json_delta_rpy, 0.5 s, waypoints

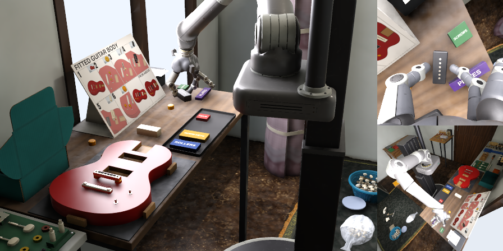R 479 -450 35, 14 -15 -98, -73 -69 0, 46, tips 0 -36 176, 30 125 157, 0 34 178, -30 125 157. Base. Camera -62 1448 855, 24 -86 -45, -97 -25 -3

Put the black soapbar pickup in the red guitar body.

{"arm": {"position": {"x": 0.1, "y": 0.1, "z": 0.1}, "grip": 0.20, "thumb": {"thumb_x": 0.0, "thumb_y": 8.0, "thumb_z": 0.0}, "index": {"index_x": 0.0, "index_y": 0.0, "index_z": 0.2}, "middle": {"middle_x": 0.0, "middle_y": -8.2, "middle_z": 0.0}, "ring": {"ring_x": 0.0, "ring_y": -0.4, "ring_z": 0.3}}, "base": {"forward": 0.1, "left": 0.0, "turn_left": 0.0}}
